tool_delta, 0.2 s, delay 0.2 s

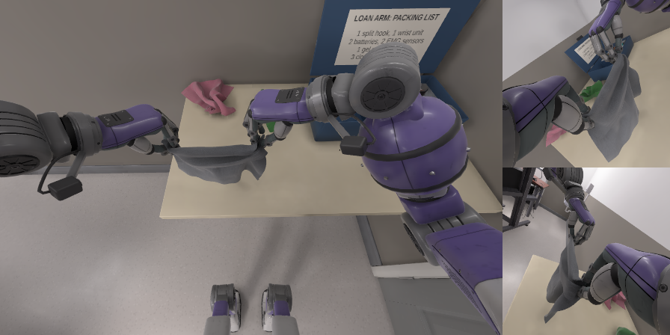R 14 309 243, -24 97 9, -91 -25 33, 1, tips 16 35 124, 21 50 126, 6 52 126, -13 47 122. L -169 330 242, 21 95 22, -67 30 -68, 0, tips 16 -38 125, 22 -50 126, 7 -48 125, -12 -47 122. Base. Head 0 60. Camera 1286, 0 87 50, 100 0 0

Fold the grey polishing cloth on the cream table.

R492497535505500500499t503532485i498481491m499490495r500500500 L486502514495500501500t503467483i497521490m498510495r500500500 B500500500
